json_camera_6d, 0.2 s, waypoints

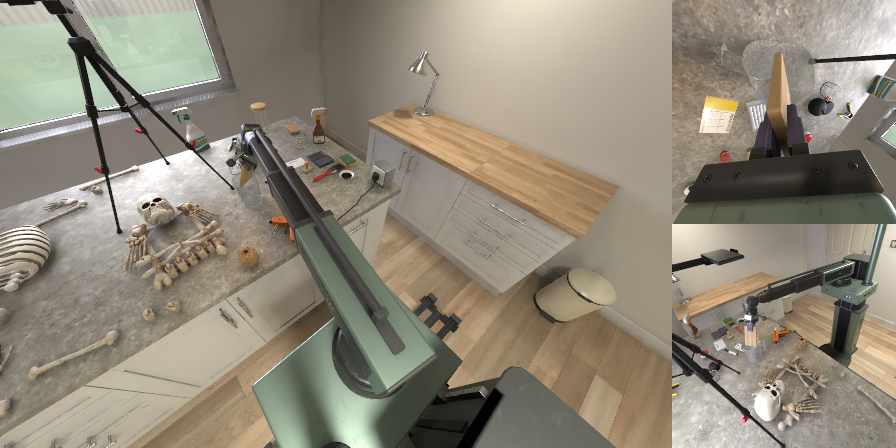R -379 -253 968, -40 41 82, -85 -51 -15, 11. Base. Camera 1714, 0 -65 -76
{"arm": {"position": [-0.379, -0.253, 0.968], "rotation": [-0.353, 0.756, -0.552, -0.848, -0.508, -0.154], "gripper": 0.011}, "base": [0.000, 0.000, 0.000]}

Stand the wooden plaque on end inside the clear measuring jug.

{"arm": {"position": [-0.393, -0.251, 0.979], "rotation": [-0.342, 0.763, -0.548, -0.901, -0.433, -0.041], "gripper": 0.000}, "base": [0.000, 0.000, 0.000]}
